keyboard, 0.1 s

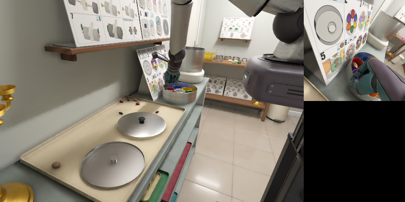R 92 307 910, -17 99 4, 21 0 98, 0, tips 15 41 124, 16 53 125, 7 44 70, -10 40 62, -21 39 56. Base. Camera 400, 2 40 92, 100 -4 0

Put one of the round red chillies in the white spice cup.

> a20 f3 s11 l2 z13 thumb 0 -5 0 index 0 4 0 middle 0 1 2
